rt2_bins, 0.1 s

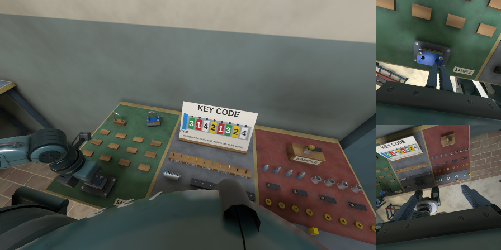R 336 -245 1371, 0 0 -100, 0 -100 0, 110. L 213 361 928, 0 0 -100, -1 -100 0, 8. Base. Head 14 48. Camera 106 19 1411, 65 16 -74, 24 -97 0

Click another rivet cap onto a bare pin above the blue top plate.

0 128 128 128 128 128 128 0 128 128 126 128 128 128 254 128 128 128 128 128
